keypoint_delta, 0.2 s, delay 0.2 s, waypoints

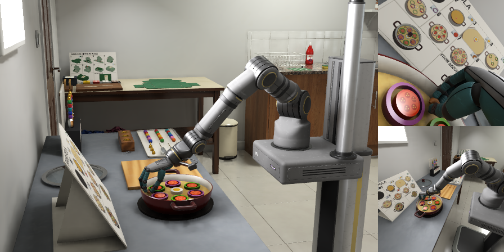R -129 561 1393, -30 95 -8, -91 -31 -26, 9, tips 12 29 105, 17 50 105, 3 50 105. Base. Camera 1424, 0 24 97, 100 0 0

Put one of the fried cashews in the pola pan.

R499501501506502500498500498t501499500i500502500m500502500 B500500500
